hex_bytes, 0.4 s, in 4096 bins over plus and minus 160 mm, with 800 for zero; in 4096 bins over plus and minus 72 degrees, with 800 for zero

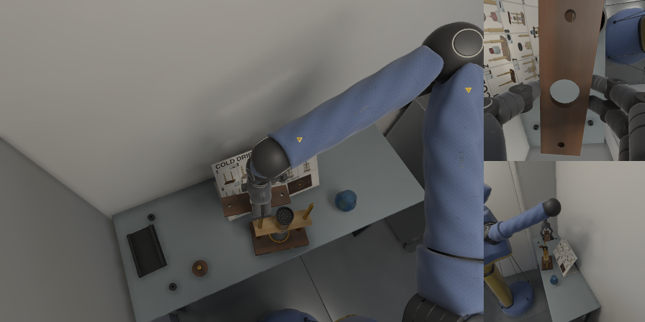R 35 947 348, -2 100 4, 21 4 -98, 58, tips 0 -40 176, 15 40 178, -15 40 178. Base. Camera 1342, -1 89 46, 100 1 0

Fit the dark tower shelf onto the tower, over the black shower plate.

C1197786F7FD804815B6D800800800800800800800800800800800800
